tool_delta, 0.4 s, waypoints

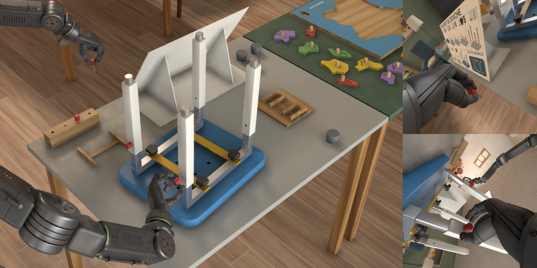R -56 1057 1015, 64 2 77, -74 -26 62, 30, tips 12 18 105, 20 61 106, 6 61 105, -8 34 53, -18 33 48. L -336 1041 1536, 1 100 0, -94 1 -35, 8, tips 13 -27 104, 20 -46 105, 5 -49 105, -9 -36 47, -18 -35 43. Base. Camera 1203, 1 66 75, 100 -1 0

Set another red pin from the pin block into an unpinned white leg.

R499501490t500500500i500500500m500500500r500499502l500500501 L500500500500500500492t500491497i499502499m500506497r500501500l500500500 B500500500
